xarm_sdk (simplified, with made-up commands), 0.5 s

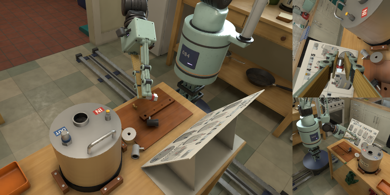R 699 206 234, 45 72 -53, 5 -61 -79, 18. Camera 1094 581 720, -54 -49 -69, -73 68 9
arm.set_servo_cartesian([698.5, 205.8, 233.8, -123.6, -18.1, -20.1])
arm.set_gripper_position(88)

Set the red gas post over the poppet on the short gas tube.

arm.set_servo_cartesian([754.0, 201.5, 271.3, -118.8, -48.6, -4.0])
arm.set_gripper_position(0)
